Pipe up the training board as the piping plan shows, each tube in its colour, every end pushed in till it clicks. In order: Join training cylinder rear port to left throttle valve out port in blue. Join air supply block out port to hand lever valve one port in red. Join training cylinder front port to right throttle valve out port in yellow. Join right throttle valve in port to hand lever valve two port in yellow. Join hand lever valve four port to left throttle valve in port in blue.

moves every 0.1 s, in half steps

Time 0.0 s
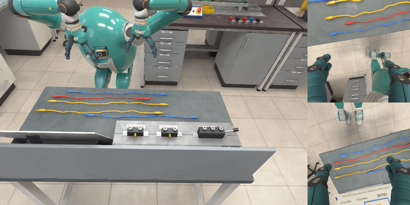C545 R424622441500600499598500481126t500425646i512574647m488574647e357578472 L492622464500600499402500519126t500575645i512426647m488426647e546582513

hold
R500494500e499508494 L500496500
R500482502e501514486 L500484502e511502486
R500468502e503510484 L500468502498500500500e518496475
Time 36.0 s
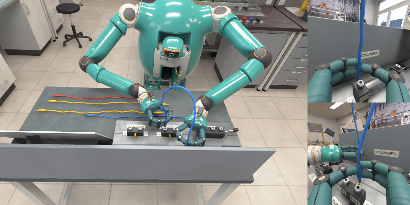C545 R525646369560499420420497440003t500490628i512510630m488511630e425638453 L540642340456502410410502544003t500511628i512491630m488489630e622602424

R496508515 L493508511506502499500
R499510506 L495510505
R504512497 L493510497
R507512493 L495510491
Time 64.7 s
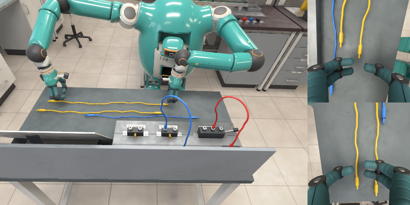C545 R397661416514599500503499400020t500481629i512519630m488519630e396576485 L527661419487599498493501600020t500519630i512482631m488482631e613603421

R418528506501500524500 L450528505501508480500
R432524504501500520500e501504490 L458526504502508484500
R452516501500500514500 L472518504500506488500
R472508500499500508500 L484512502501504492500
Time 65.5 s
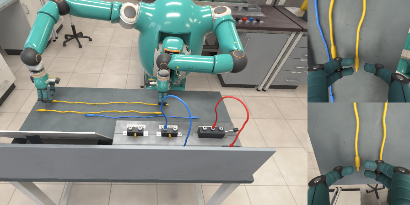C545 R382666416500600500503500400020t500481629i512519630m488519630e396578483 L519666420500600500499500600020t500519630i512482631m488482631e594604419

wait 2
L500498500
L500496498
L500496498
hold
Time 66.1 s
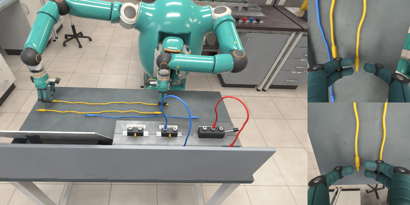C545 R382666416500600500503500400020t500481629i512519630m488519630e396578483 L519665420500600500499500600020t500519630i512482631m488482631e594603419

hold
R500506502 L502506500
R503518504 L504518497500498500500
R507530503500502500500 L503530495
R507530503 L503532495500498500500
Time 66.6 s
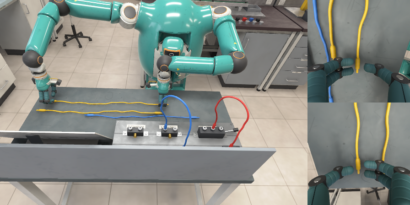C545 R383670417500600500502500400020t500481629i512519630m488519630e396579483 L520669420500600500498500600020t500519630i512482631m488482631e595606419

R505526503 L506528497
R503522504 L504522499
R500516502498500500500 L500516500
R500510500 L498510500
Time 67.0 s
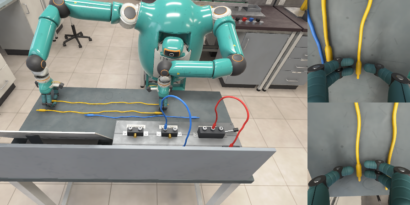C545 R384674417500600500501500400020t500481629i512519630m488519630e396581482 L520674419500600500497500600020t500519630i512482631m488482631e595608420

R500506500 L500506500
R500506500 L500506500
R500508500t500504500i500495500m500495500 Lt500496500i500504501m500505500
hold
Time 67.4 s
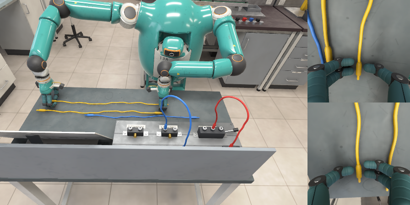C545 R384675417500600499501499400017t500482629i512517630m488517630e396581482 L520674419500600500497500600017t500518629i512483630m488484630e595609420

R500506500 Lt500496500i500504500m500505500
Rt500503501i500496501m500496501 Lt500497500i500504500m500505500
Ri500496501m500496501 Lt500497500i500504500m500505500
Rt500503501i500496501m500496501 Li500504501
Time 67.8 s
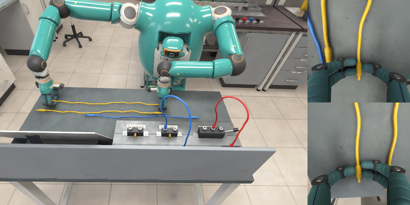C545 R384675417500600499501499400009t500486629i512512630m488512630e396581482 L520674419500600500497500600009t500514629i512488630m488489630e595609420

Rt500503500i500495500m500495500 Lt500502500i500504501m500499500
R500506500t500498500i500495500m500501500 Li500504501
Rt500501499i500499499m500498499 L500504502t500501500i500499500m500500501
R500504502t500509495i500493496m500492496 Lt500494497i500503498m500505498
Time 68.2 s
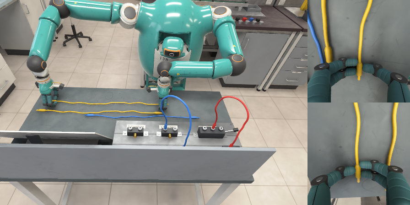C545 R384675417500600499501499400007t500485629i512509630m488511630e396581482 L520674419500600500497500600009t500516629i512490630m488488630e595609420

Rt500516490i500488493m500487493 Lt500486493i500508495m500511495
R500504502t500519488i500486491m500485491 Lt500481488i500514492m500515491
Lm500515492
R500504500i500486492m500485492
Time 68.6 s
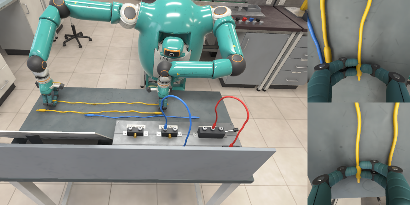C545 R384675417500600499501499400003t500489628i512509629m488510629e396581482 L520675419500600500497500600004t500511627i512491629m488490629e595609420

L500504500t500484490
R500506500
Li500514493
L500506500
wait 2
R500500500502500498500 L502500500500498500500
R500492502501500496500 L502492502500498502500
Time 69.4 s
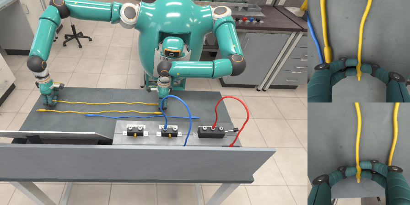C545 R384675417501600500501500400003t500489628i512509630m488510630e396581482 L520675419500600500497500600004t500511628i512491630m488490630e595609420

R502480502501500490500 L504480501499496506500
R505470503499500482500 L505470503497492510500t500483489i500515491m500516491
R507470507500500474500 L507470505498490514500
R507470507501500467500 L509470507498488516500
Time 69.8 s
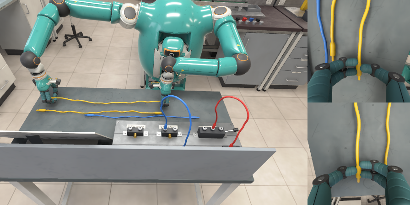C545 R385670418514599500502500400003t500489628i512509630m488510630e396580483 L521669420492600498491501600003t500511628i512491630m488490630e601607420

R509470505501502465500 L509470507499488518500
R513472504499502464500t500517488i500485491m500484491 L509472505499488518500
R517474506499502464500 L511474505497486519500
R519476505501502464500 L508474503495486519500
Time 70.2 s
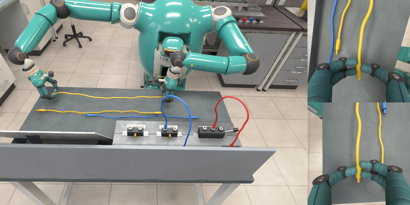C545 R388663419540592499500499400003t500489628i512509630m488509630e396582482 L523662421479598495481501598003t500511628i512491630m488490631e611607421

R521476503501502464500 L508474501495486521500
R523476503499504464500 L508474499495486521500
R525476503499506464500 L508476499495484519500
R529478502499506464500 L507476495493484521500
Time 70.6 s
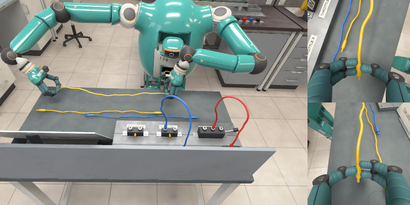C545 R394657420564577497497498400003t500489628i512509630m488509630e396586480 L525656420465593488470501595003t500511628i512491630m488490631e620608424

R531480502499506464500 L507478493491484521500
R533480501497506466500 L507476489491484521500
R532482499497506468500 L506478487491486521500
R532484499498508470500e494532515 L506482485491486520500
